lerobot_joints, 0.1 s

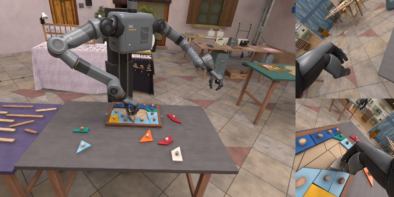R joints 0 77 -58 127 44 -22 -9, 323 -198 59, -1 0 -100, 44 90 0, 8, tips 16 33 124, 24 57 125, 6 58 124, -13 42 57. L joints -1 69 -25 105 29 -47 58, 532 440 151, 1 0 -100, -96 -28 -1, 27, tips 17 -25 123, 25 -68 125, 6 -69 125, -13 -40 67. Torso joints 708. Base. Camera 1042 -734 674, -64 60 -49, 66 75 6
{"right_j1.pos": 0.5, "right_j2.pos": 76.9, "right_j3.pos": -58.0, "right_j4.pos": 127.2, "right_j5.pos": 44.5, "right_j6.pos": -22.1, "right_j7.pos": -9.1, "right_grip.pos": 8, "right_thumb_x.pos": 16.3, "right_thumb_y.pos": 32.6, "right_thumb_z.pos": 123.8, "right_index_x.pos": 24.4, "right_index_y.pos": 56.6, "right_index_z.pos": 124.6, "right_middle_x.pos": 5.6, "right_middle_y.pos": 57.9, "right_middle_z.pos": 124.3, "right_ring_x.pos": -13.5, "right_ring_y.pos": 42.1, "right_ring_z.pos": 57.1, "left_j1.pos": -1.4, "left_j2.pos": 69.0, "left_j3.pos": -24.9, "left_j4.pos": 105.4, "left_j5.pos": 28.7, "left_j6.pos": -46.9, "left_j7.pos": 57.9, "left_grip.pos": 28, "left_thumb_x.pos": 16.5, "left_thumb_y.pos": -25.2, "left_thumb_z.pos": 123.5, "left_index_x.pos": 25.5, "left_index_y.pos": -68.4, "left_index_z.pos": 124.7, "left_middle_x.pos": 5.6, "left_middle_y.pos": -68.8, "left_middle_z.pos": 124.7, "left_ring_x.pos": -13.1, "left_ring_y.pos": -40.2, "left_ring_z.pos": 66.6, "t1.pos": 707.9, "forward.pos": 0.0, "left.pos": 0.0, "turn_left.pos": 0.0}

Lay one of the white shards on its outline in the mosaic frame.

{"right_j1.pos": 2.9, "right_j2.pos": 76.7, "right_j3.pos": -60.5, "right_j4.pos": 126.0, "right_j5.pos": 47.1, "right_j6.pos": -21.5, "right_j7.pos": -12.5, "right_grip.pos": 0, "right_thumb_x.pos": 18.4, "right_thumb_y.pos": 50.6, "right_thumb_z.pos": 118.1, "right_index_x.pos": 24.2, "right_index_y.pos": 49.4, "right_index_z.pos": 122.1, "right_middle_x.pos": 5.6, "right_middle_y.pos": 51.2, "right_middle_z.pos": 120.7, "right_ring_x.pos": -13.2, "right_ring_y.pos": 41.3, "right_ring_z.pos": 57.6, "left_j1.pos": -1.4, "left_j2.pos": 69.0, "left_j3.pos": -25.0, "left_j4.pos": 105.3, "left_j5.pos": 28.7, "left_j6.pos": -46.9, "left_j7.pos": 57.8, "left_grip.pos": 28, "left_thumb_x.pos": 16.5, "left_thumb_y.pos": -24.9, "left_thumb_z.pos": 123.5, "left_index_x.pos": 25.4, "left_index_y.pos": -69.2, "left_index_z.pos": 124.7, "left_middle_x.pos": 5.6, "left_middle_y.pos": -69.5, "left_middle_z.pos": 124.7, "left_ring_x.pos": -13.2, "left_ring_y.pos": -40.2, "left_ring_z.pos": 66.1, "t1.pos": 707.9, "forward.pos": 0.0, "left.pos": 0.0, "turn_left.pos": 0.0}
